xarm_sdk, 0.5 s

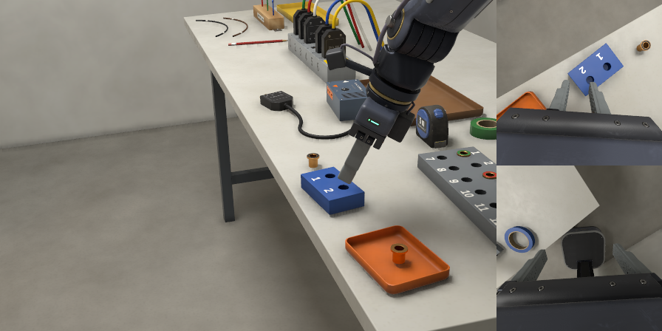R 445 11 269, 0 0 -100, 0 -100 0, 110. L 351 660 73, 0 40 -91, 100 -2 0, 32. Camera -483 474 488, 83 35 -43, 36 -93 -6
right.set_servo_cartesian([445.4, 11.1, 268.9, 180.0, 0.1, 0.0])
right.set_gripper_position(850)
left.set_servo_cartesian([351.2, 660.1, 72.7, -179.8, -23.8, 88.9])
left.set_gripper_position(245)

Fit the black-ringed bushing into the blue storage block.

right.set_servo_cartesian([445.3, 11.2, 268.9, 180.0, 0.1, 0.0])
left.set_servo_cartesian([448.7, 731.8, 71.2, -180.2, -24.1, 88.8])
